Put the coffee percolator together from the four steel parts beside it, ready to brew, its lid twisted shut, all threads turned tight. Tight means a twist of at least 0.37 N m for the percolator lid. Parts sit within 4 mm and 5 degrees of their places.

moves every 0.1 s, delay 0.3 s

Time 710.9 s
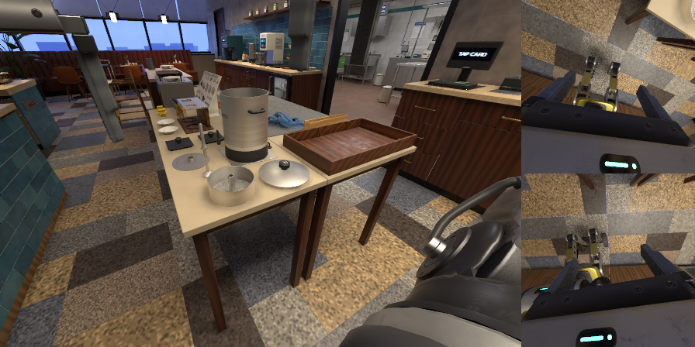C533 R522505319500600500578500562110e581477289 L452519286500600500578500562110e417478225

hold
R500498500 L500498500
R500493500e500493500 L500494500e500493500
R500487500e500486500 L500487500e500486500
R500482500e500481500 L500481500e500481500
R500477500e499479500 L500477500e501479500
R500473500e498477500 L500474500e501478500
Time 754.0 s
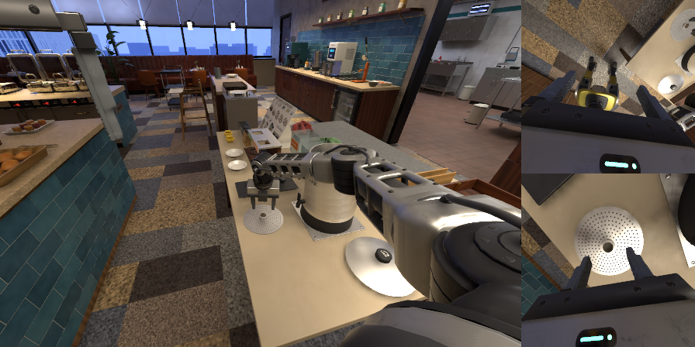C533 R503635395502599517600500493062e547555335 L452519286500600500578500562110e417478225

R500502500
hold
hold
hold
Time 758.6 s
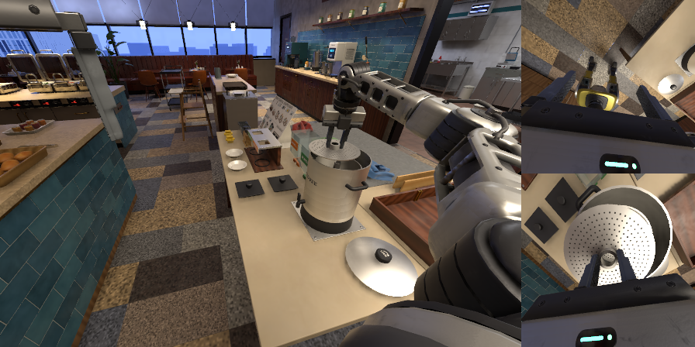C533 R563571401502598517598501482031e583532325 L452519286500600500578500562110e417478225

R500505500
hold
hold
hold
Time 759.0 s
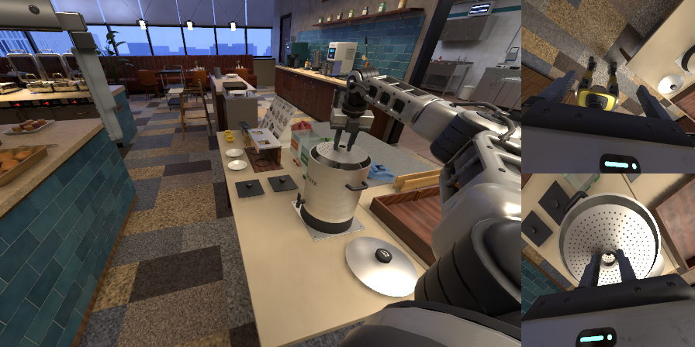C533 R568574401503598517598501481031e585533323 L452519286500600500578500562110e417478225

R499506500
R499513500500500499500
R499517500
R499517500
R500515500
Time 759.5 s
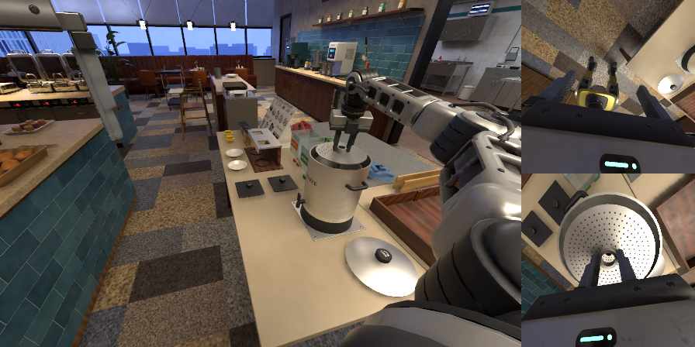C533 R568575401503598517598501481031e585533323 L452519286500600500578500562110e417478225

R500512500
R500510500
R500509500
R500505500
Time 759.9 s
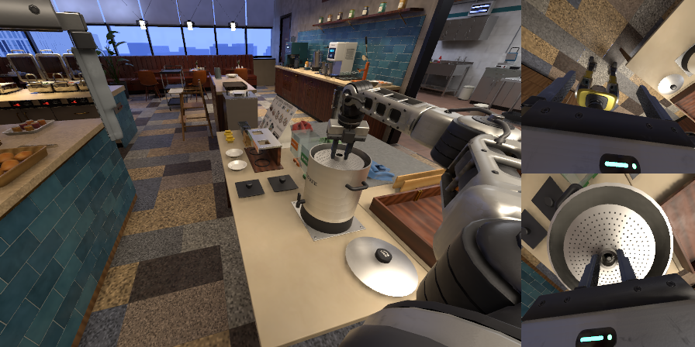C533 R568582401504598517598500481031e586535323 L452519286500600500578500562110e417478225

hold
hold
R500501500500500500523
hold
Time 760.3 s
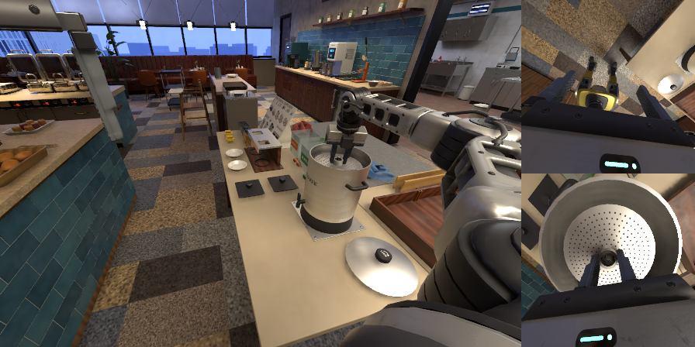C533 R568586402504598517598500481031e586535323 L452519286500600500578500562110e417478225

hold
hold
R500498500
R500490499
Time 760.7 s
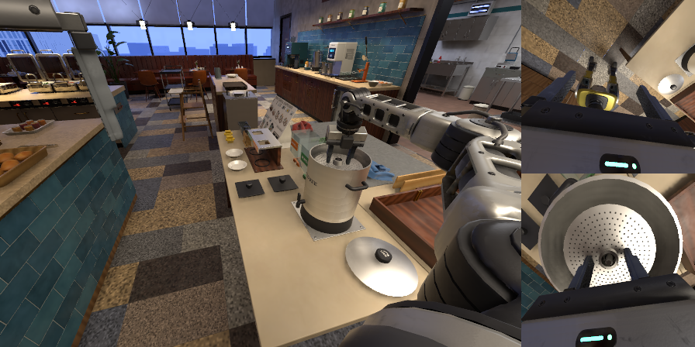C533 R568586401504598517598500481054e586535323 L452519286500600500578500562110e417478225

R500480497
R503469490500502500500
R507464481500504500503
R513474468500506500500
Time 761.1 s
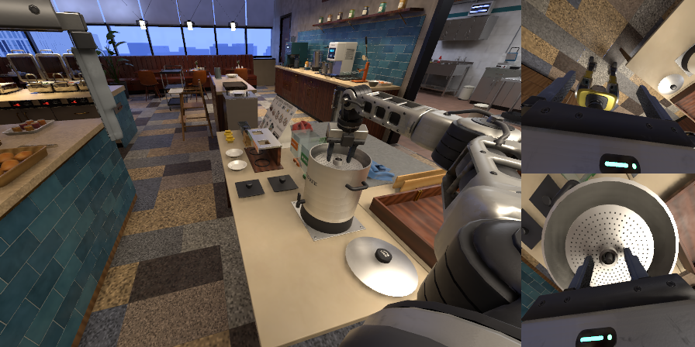C533 R568582401504598517598500481054e586535323 L452519286500600500578500562110e417478225

R518488458500508500500
R521496453499509500500
R521499451499510500504e530509462 Le500500500
R521502451499510500500
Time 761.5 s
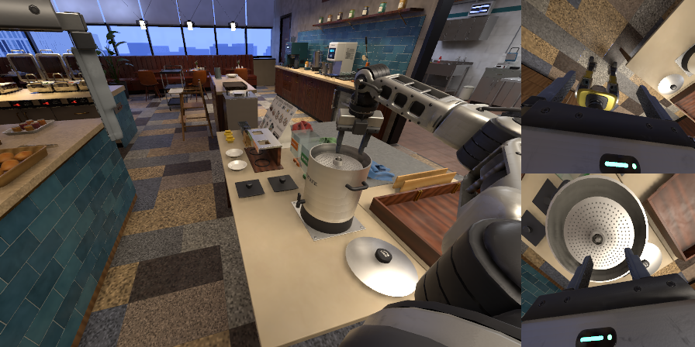C533 R573571388505598518596500473057e596534313 L452519286500600500578500562110e417478225

R521505451499510501500
R522509452499511500500
R521515454499512500505e517511455
R518526459499513501500
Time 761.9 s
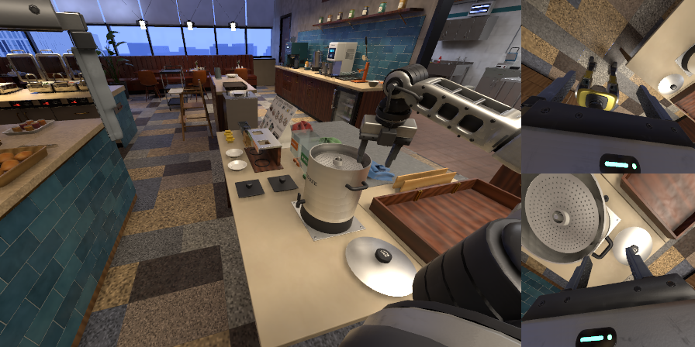C533 R582571367508598516591500459061e608538296 L452519286500600500578500562110e417478225

R516535465500513501500
R513542474500512500500e505507469
R509547483499512500504e502507481
R505551492499511500500e501504491
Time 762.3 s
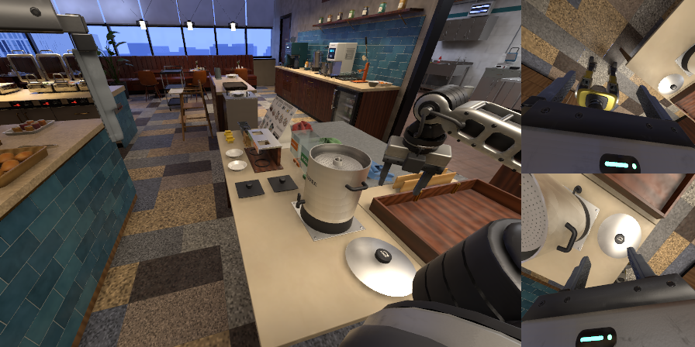C533 R589579351510598515583500444066e613541281 L452519286500600500578500562110e417478225

R502552497500510500500e500504498
R502552499500510500500e499504505
R501551501500509500504e498506510
R501546501500508500500e498506510
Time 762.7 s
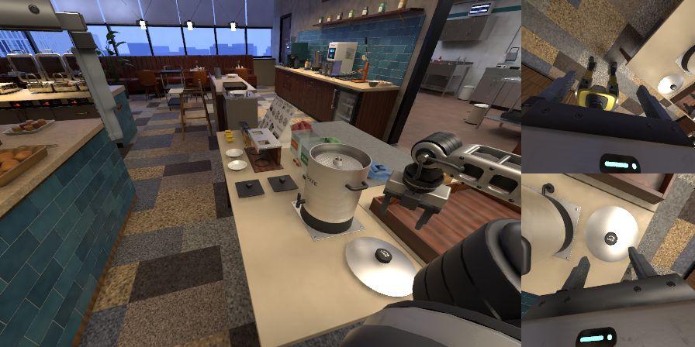C533 R593600344513598512572499430070e615543271 L452519286500600500578500562110e417478225

R501539500501507501500e498504509
R502528500501504500500e498503508
R502517501500502500500e498503507
R500509501
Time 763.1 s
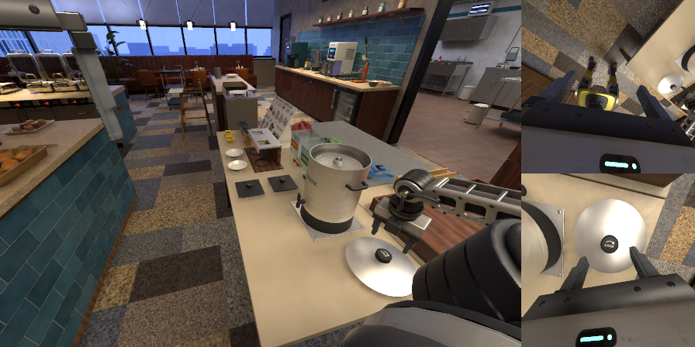C533 R593624344514598511561500421074e614546276 L452519286500600500578500562110e417478225

R500505500
hold
hold
hold
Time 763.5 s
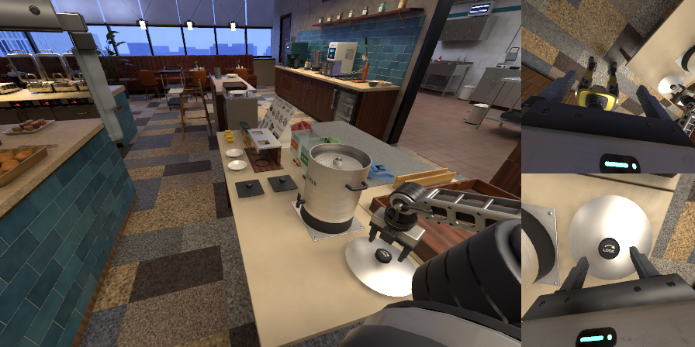C533 R594629344514598510559500420074e613547278 L452519286500600500578500562110e417478225

R502506500500500500497
R503513501500500500493
R503517501
R503517501e498505505
R503515501
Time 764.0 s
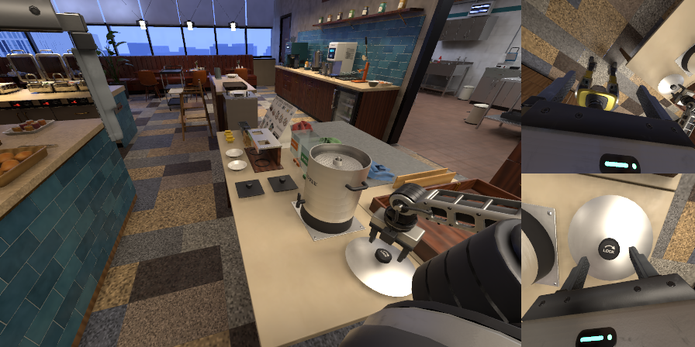C533 R594630345514598510559500420071e613547278 L452519286500600500578500562110e417478225

R502511501
hold
R500501500500500500497
hold
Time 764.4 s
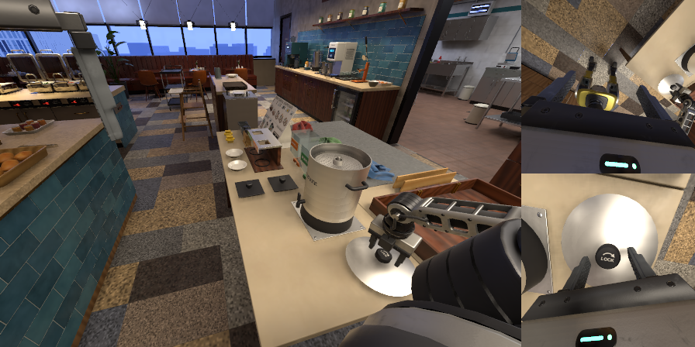C533 R595638345514598510559500420067e612548282 L452519286500600500578500562110e417478225

R500500500500500500460
R500500500500500500460
R500500500500500500490
R500500500500500500490
